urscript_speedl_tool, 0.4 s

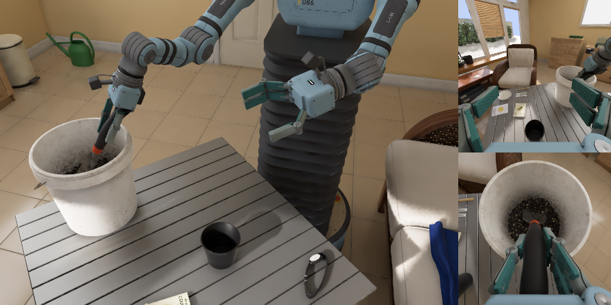R -309 544 751, -45 88 -15, -42 -6 90, 30. L 48 392 582, -92 25 -32, -33 -1 94, 120. Camera 806, -1 63 77, 100 1 0

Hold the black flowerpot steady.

speedl(in_tool([0.037, 0.016, -0.081, 0.10, -0.01, 0.14]), a=5) # right
rq_move(252) # right
speedl(in_tool([0.000, 0.000, 0.000, 0.00, 0.00, 0.00]), a=5) # left
rq_move(0) # left
